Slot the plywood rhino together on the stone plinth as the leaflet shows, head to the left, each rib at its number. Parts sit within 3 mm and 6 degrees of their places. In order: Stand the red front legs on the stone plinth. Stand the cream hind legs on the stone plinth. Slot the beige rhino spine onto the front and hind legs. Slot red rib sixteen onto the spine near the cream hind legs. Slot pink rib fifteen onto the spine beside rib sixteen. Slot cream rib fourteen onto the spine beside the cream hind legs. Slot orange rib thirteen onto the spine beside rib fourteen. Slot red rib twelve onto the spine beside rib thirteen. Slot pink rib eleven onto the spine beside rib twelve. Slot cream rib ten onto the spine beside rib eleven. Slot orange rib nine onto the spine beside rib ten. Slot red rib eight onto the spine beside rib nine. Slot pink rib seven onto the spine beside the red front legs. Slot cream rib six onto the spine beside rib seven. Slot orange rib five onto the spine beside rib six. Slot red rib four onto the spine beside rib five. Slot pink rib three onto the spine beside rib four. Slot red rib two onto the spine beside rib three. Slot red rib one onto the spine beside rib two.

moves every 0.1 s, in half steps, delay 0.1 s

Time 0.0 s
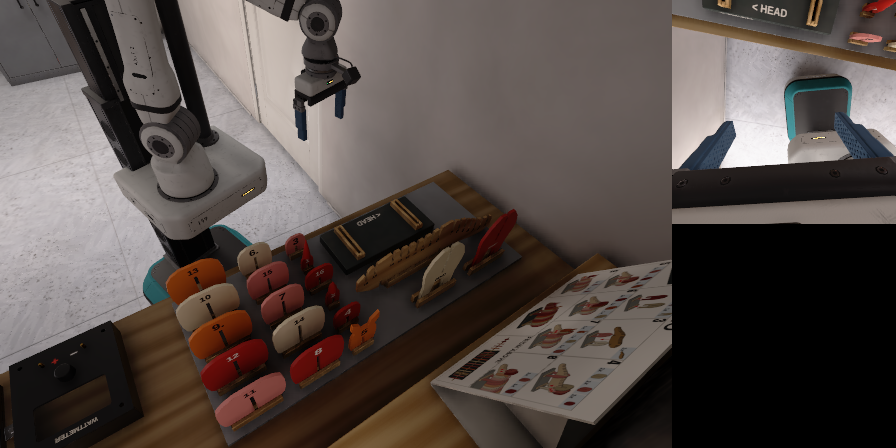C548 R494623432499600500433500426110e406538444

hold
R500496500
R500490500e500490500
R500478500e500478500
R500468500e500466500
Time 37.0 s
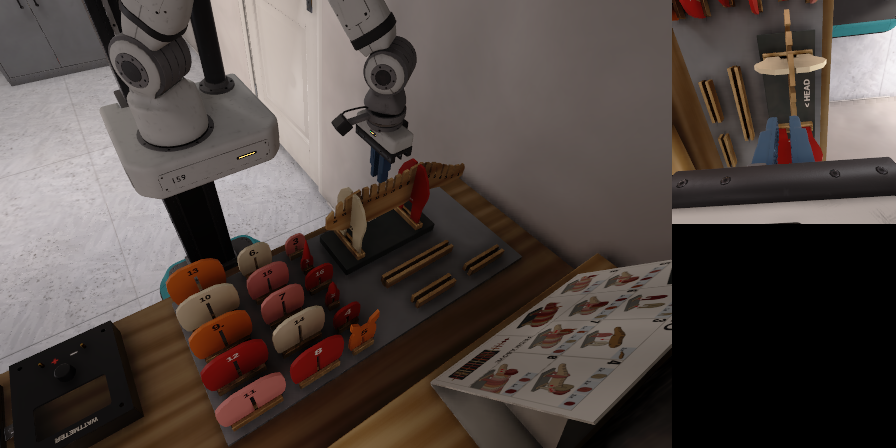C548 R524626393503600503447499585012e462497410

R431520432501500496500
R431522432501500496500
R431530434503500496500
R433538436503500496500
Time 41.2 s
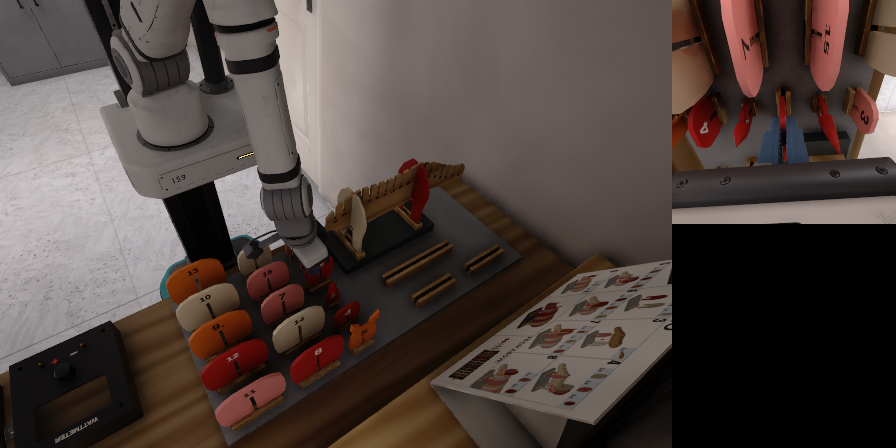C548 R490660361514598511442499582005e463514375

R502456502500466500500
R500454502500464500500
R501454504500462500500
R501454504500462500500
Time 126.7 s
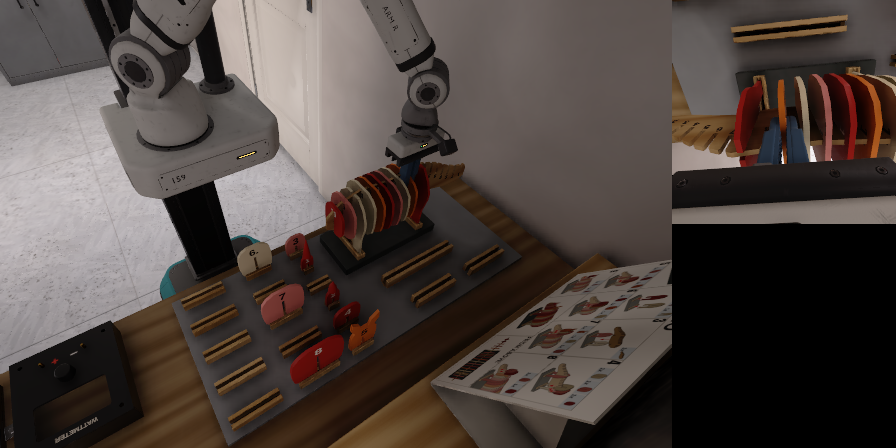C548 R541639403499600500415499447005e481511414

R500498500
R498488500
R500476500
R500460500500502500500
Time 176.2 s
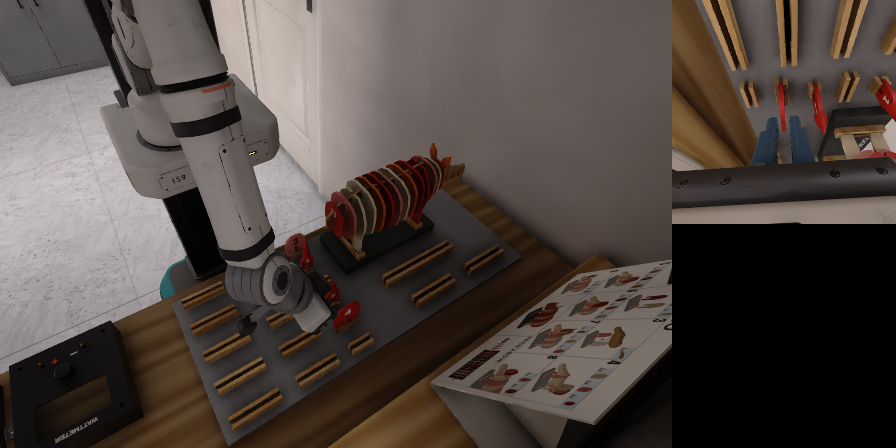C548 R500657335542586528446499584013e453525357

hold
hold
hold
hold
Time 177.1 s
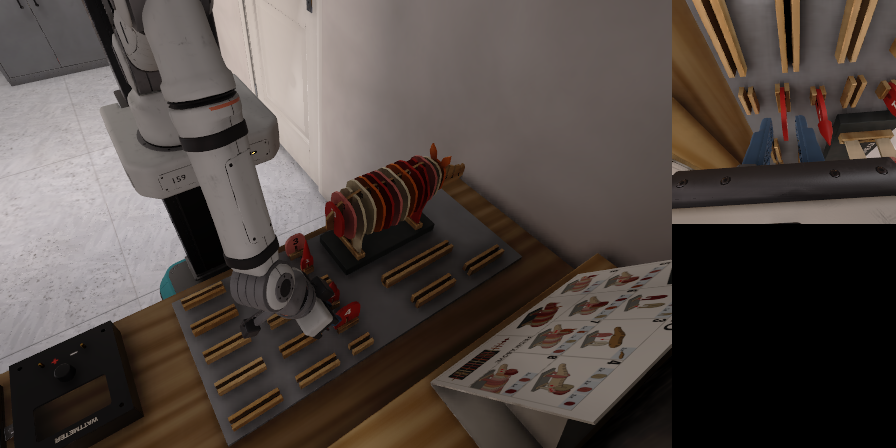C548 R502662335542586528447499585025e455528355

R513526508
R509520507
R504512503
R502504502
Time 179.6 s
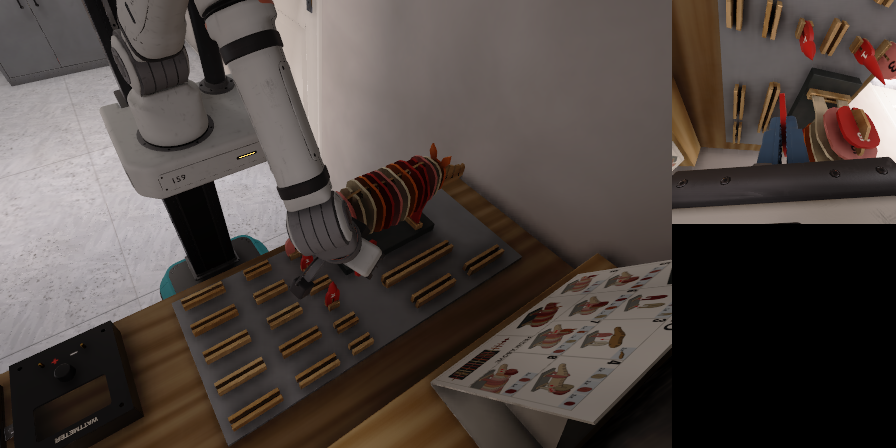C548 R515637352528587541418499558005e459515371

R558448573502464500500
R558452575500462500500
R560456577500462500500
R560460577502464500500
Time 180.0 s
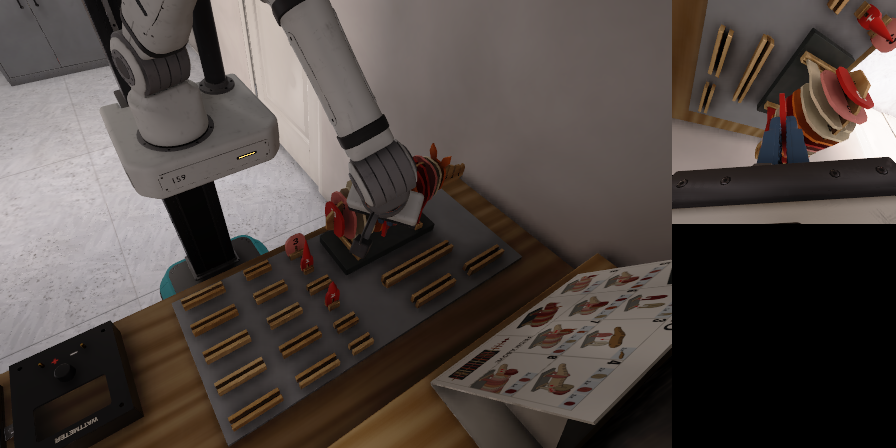C548 R527626368516587547406499533005e465511381

R562464577502464500500
R562466577500464500500
R562466579500464500500
R560468579502462498500
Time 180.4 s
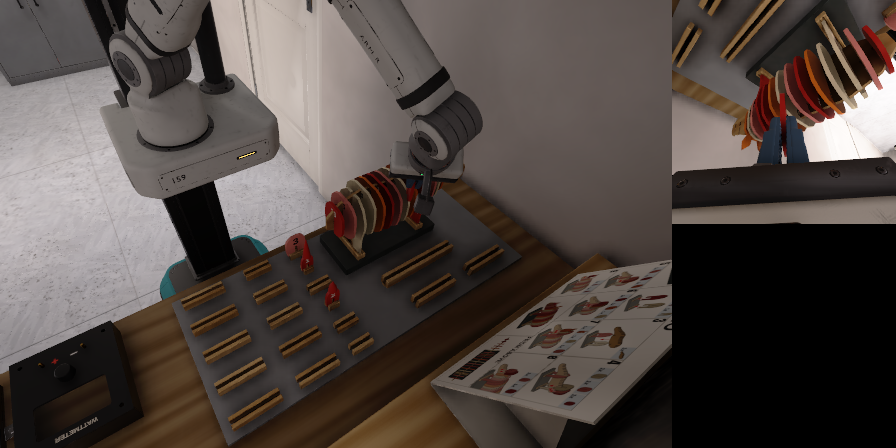C548 R540618384502587550400498507005e473512391

R562470579502462498500
R562474579500464500500
R564476579500464500500
R564480579502464500500
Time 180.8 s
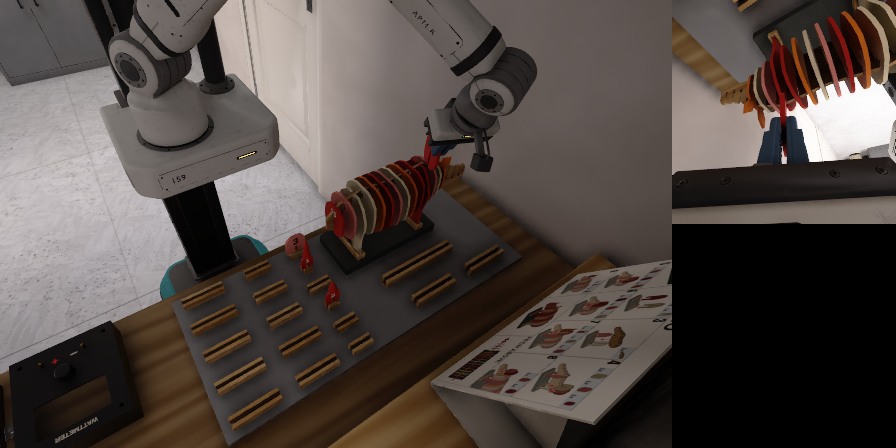C548 R552613399490586549402499482005e482516400

R564488579502464500500
R562500577500464500500
R548530560500470500500
R531556538502476500500
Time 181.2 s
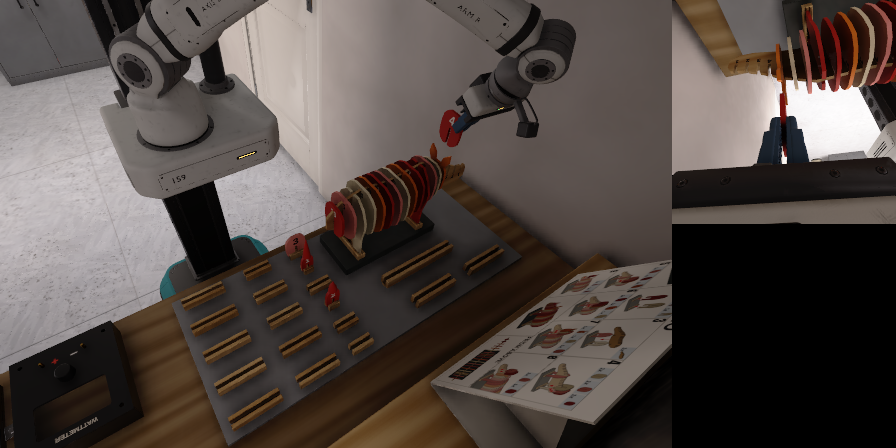C548 R565610415477586545410499457005e494527408

R514564516502486500500
R505556505
R500540502
R498524500
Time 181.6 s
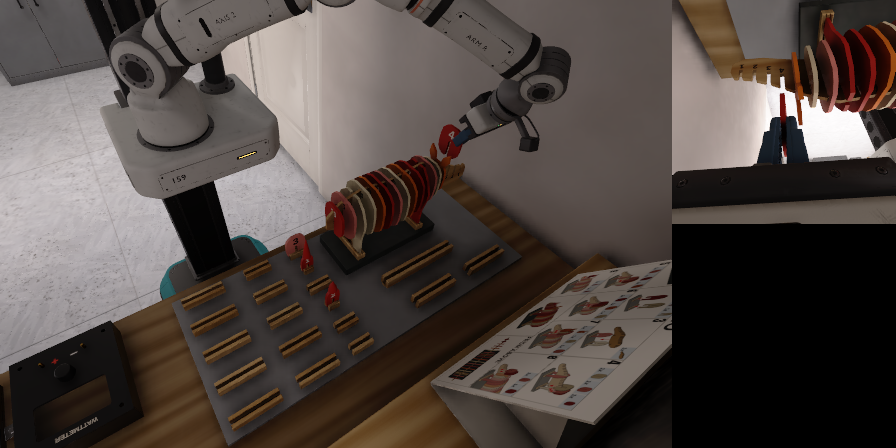C548 R570624420472586543416499446005e501538411

R500512498
hold
hold
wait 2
R498502502
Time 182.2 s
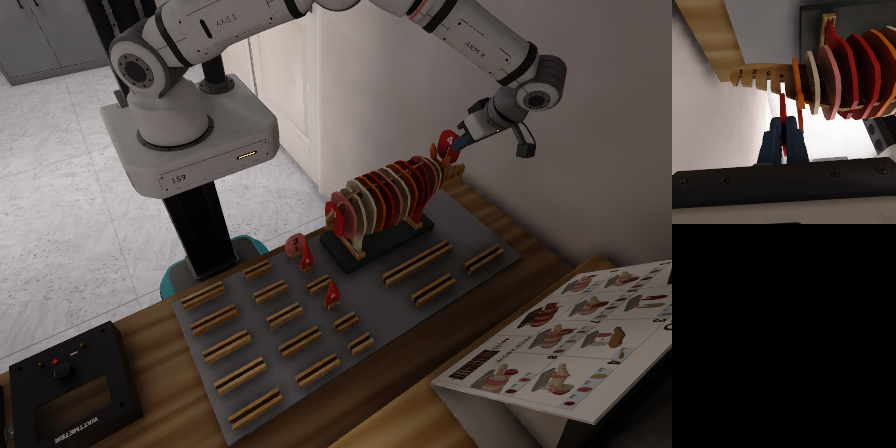C548 R570626420472586543416499447005e502539411

R500508502
R500516500
R500526500
R500534500
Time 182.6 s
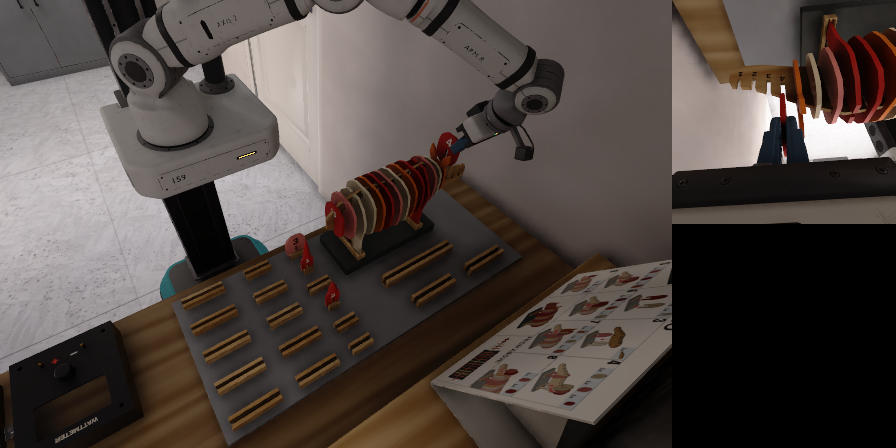C548 R570628420472586543416499447005e502540411

R500538500
R500536500
R500532500
R498530500
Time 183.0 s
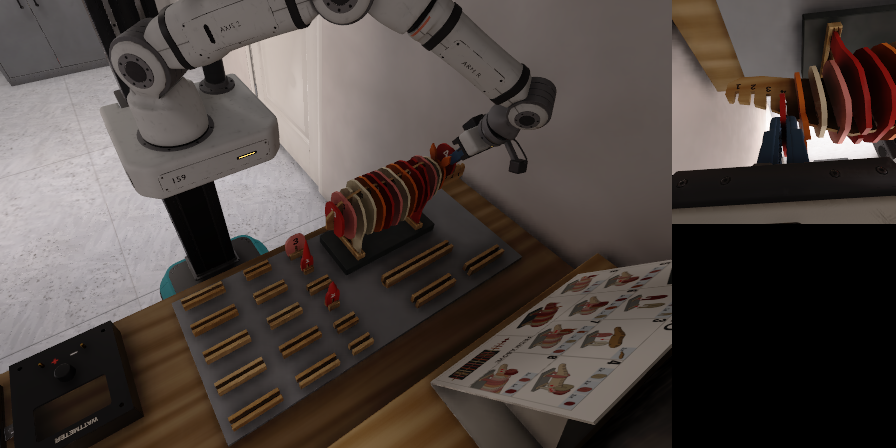C548 R570636420472586543415499447005e504544410

R498530500
R500532500
R500532500
R500528502
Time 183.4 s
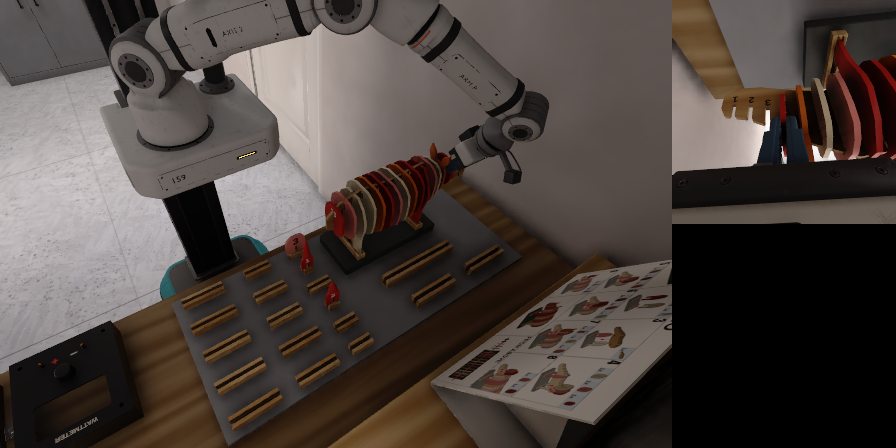C548 R569643420472586543415499447005e505548410

R500520502
R500512500
hold
hold
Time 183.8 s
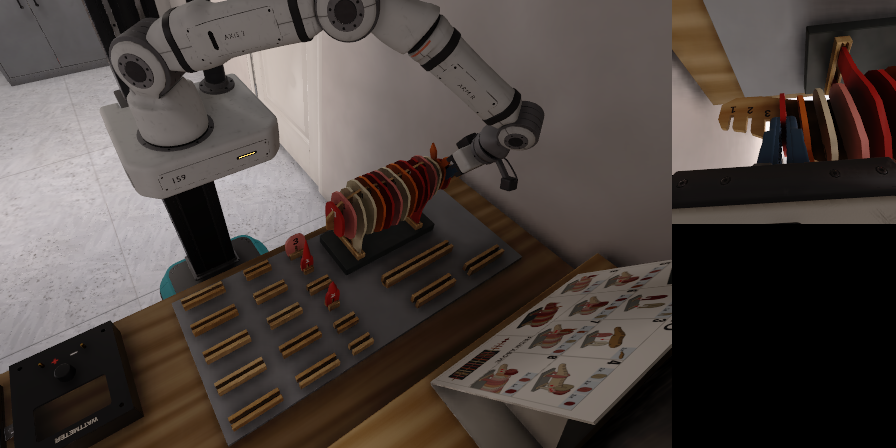C548 R569647421472586543415499447005e506551410

R500500500500500498510
R500500500500500498507
hold
hold
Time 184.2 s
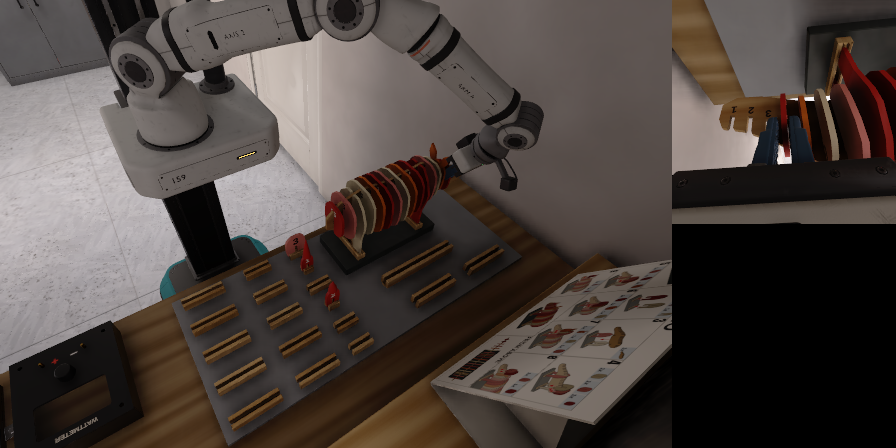C548 R569647421473586543415500447012e506550410

hold
R501490496
R505480491
R510462485
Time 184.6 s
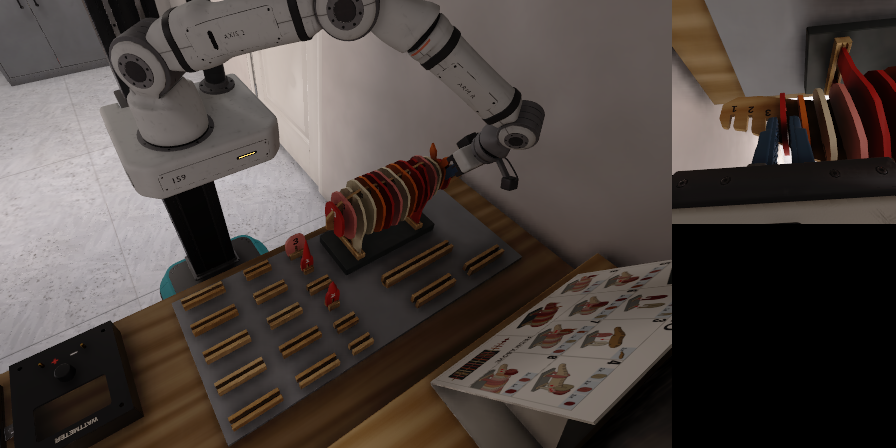C548 R570645420473586543415500447012e506550410

R512442482
R508418487
R501404494500502502500
R477410491498512502500
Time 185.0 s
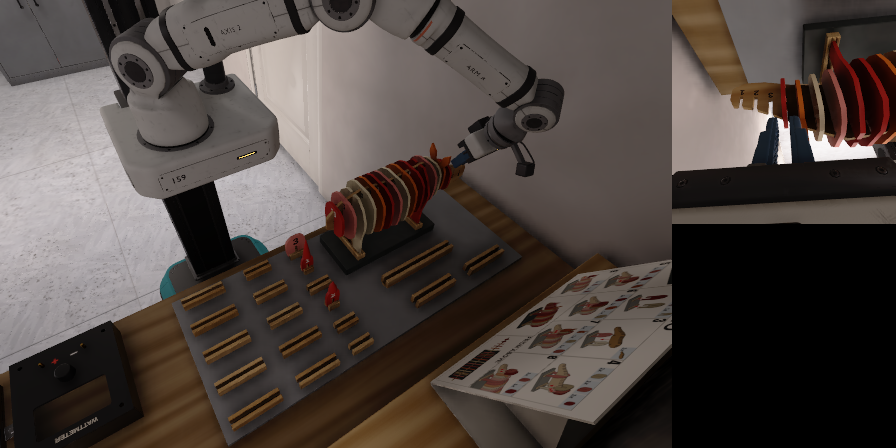C548 R572632417473586543415500447012e504546409

R452430484496524502500
R426456475494532503500
R412480471492536503500
R405498468492538501500
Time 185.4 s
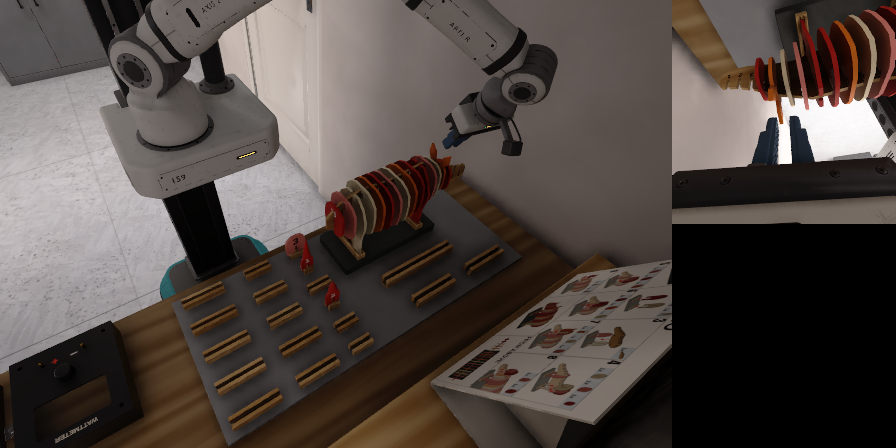C548 R560619413479587544407497463012e494528408

R403504468494536501500
R401508468494536503500
R403510468492538503500
R403512468492538503500
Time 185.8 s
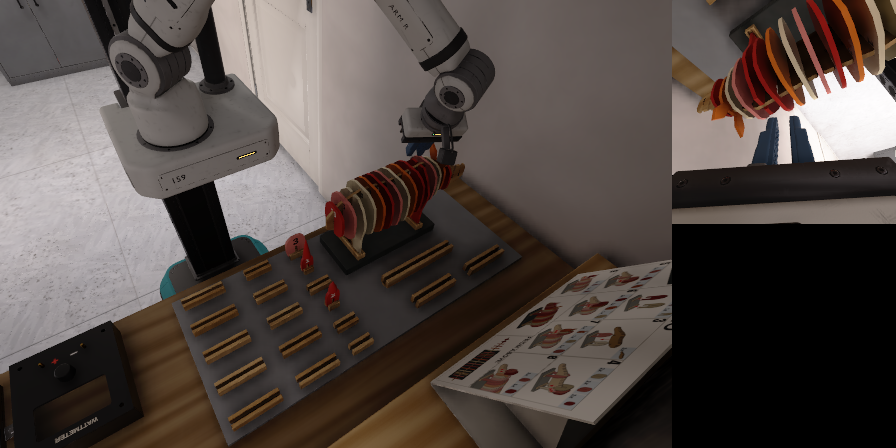C548 R540620406491589544401495490012e479511405

R403512466492536503500
R405516466492536503500
R405518466492536503500
R405520468492536503500
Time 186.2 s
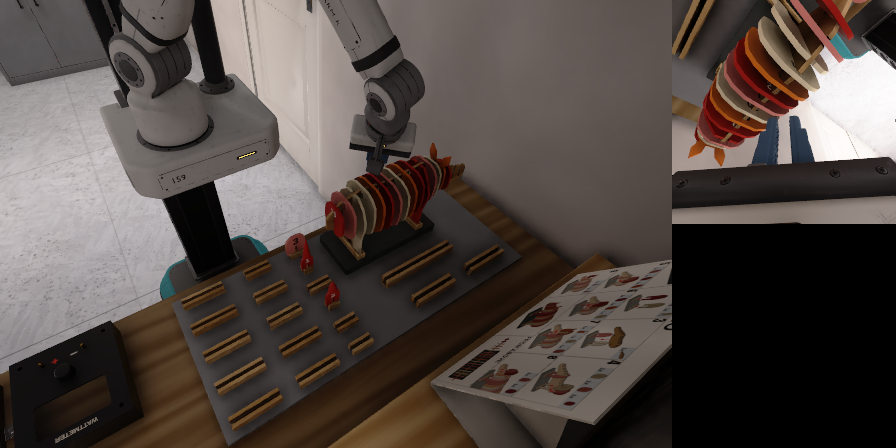C548 R522623400500591541401494515012e465501403

R405524468494538503500
R407530465492538501500
R409534465492536501500
R411540467492536503500
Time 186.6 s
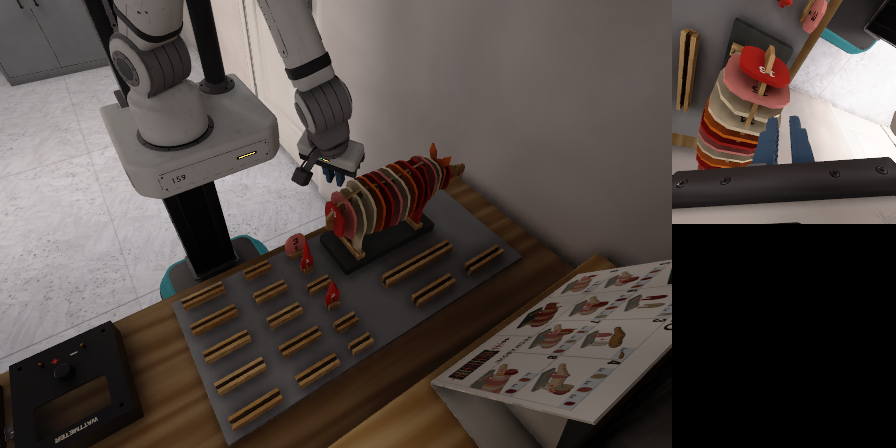C548 R499629392511594534411494545012e454495400

R415548468492536503500
R422558472492538503500
R430566475494536503500
R449560480494528503500
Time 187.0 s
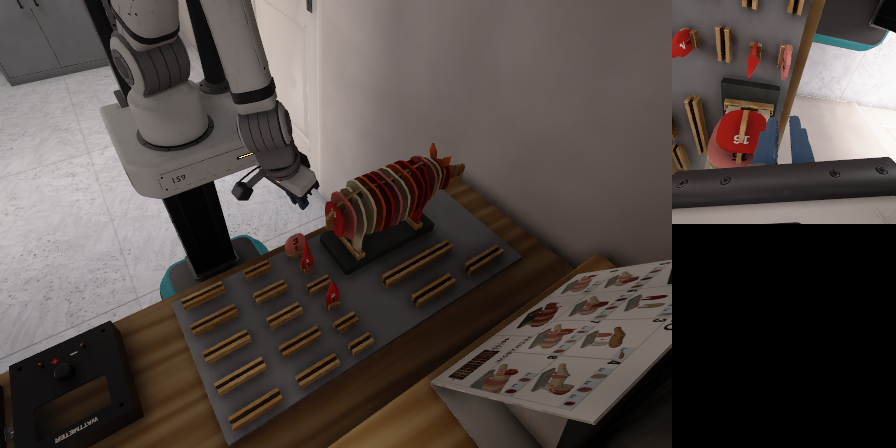C548 R482640385518595525427496568012e449496394

R470548488494520503500
R481542494496516501500
R485542494496516501500
R487548494496518501500
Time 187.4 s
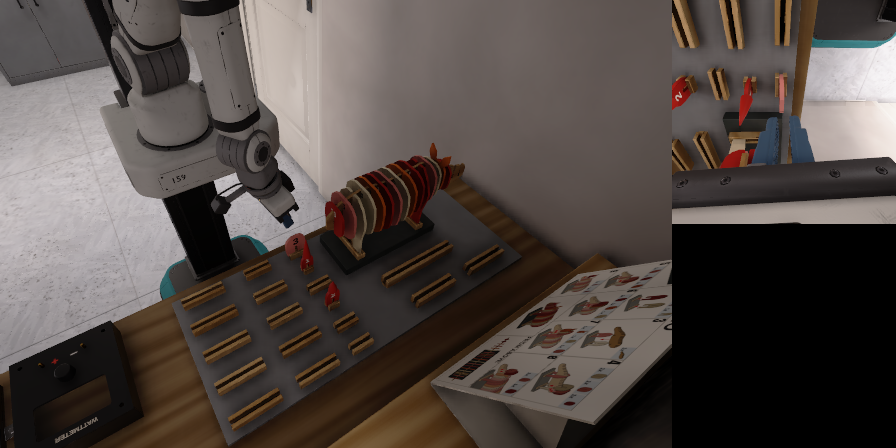C548 R476651383521596519438497578012e452502384

R493550495496518501500
R498540498498512500500
R502526500498506500500
hold
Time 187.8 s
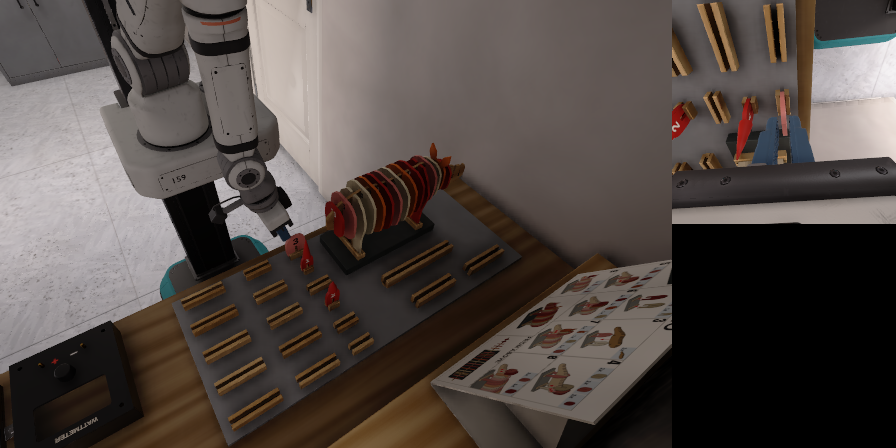C548 R474660382522596515447498584012e458510376

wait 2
R500500500
hold
R500500500500500500512
R502506500
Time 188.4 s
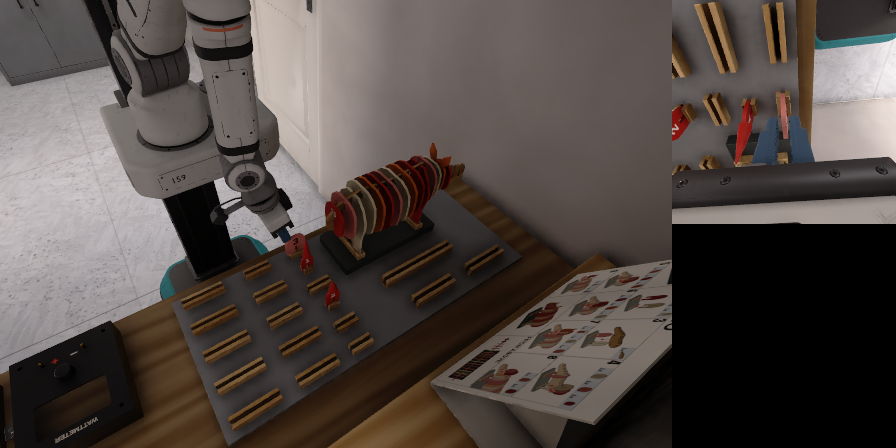C548 R474661382522597515447499585012e460511376

R502512502
R504518503
R504522503
R504524503
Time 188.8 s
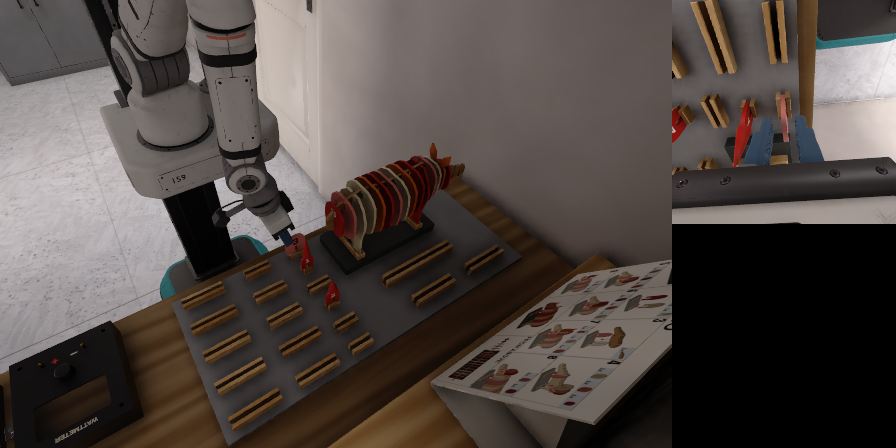C548 R475662382522597515447499585024e462513374

R504522503
R504516503
R504510501
hold
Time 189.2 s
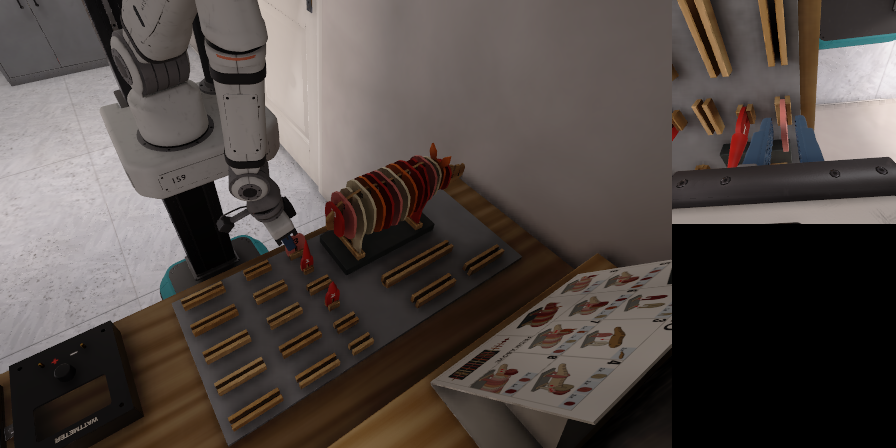C548 R476668383522597515447499585024e465518372

hold
hold
R500500500500500500476
hold
hold
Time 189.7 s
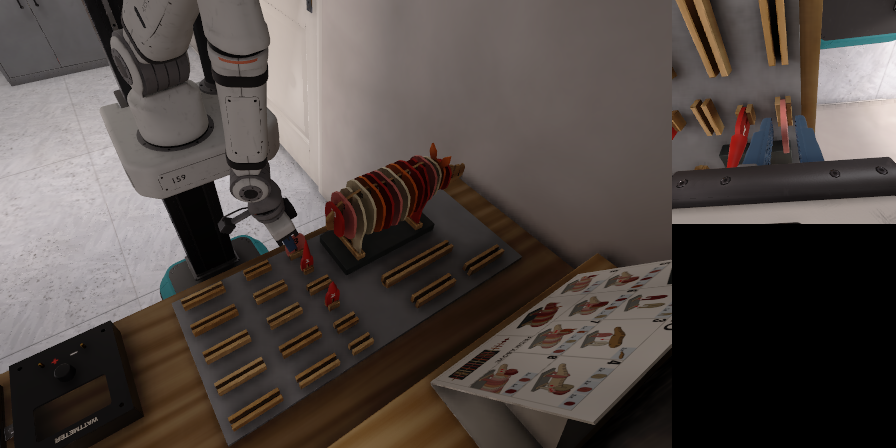C548 R476668383522597515447499585024e466519372

hold
hold
hold
R498496500
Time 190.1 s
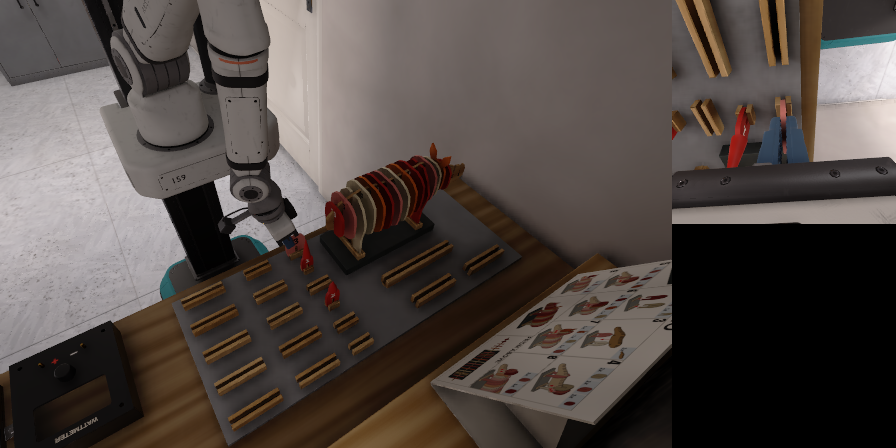C548 R476668383522597515447499585005e466519372

R498490500
R500478500
R500466500500498500500
R500458502500494500500
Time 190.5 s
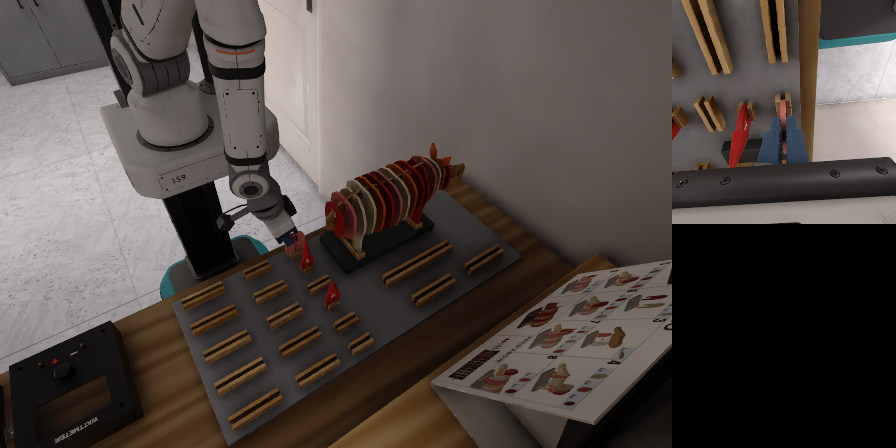C548 R476665383522597515447499585005e464516373

R500458502500492500500
R502460502500490500500
R502462502500488500500
R504460503500486500500
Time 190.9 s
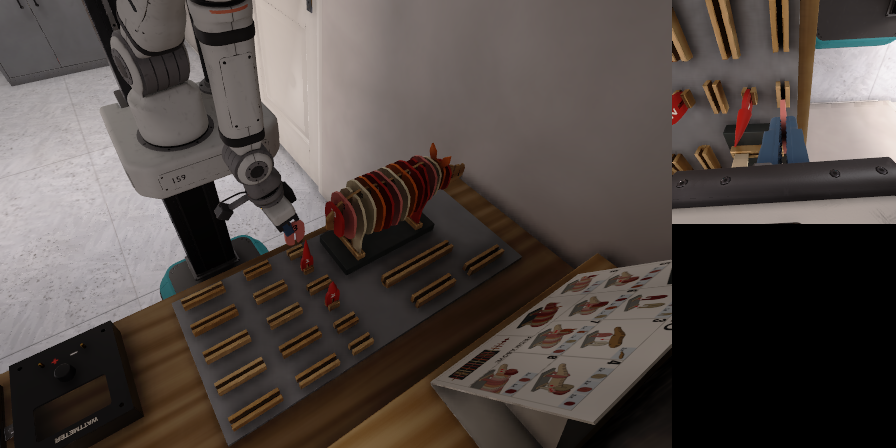C548 R477656383521597516442499581005e459508379

R509456505500486500500
R511452505500486500500
R511450507502486500500
R517440510502480500500
